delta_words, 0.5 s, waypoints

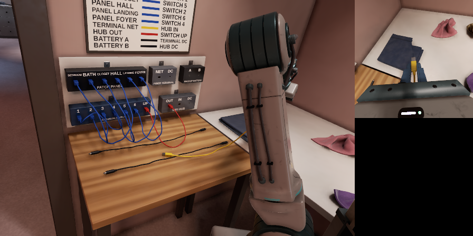R 431 295 821, 42 71 57, 80 0 -60, 14. Base. Camera 555, 5 45 89, 99 -11 0

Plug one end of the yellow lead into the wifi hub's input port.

R left 158 down 63 away 78 ccw 32 close 14 B500500500
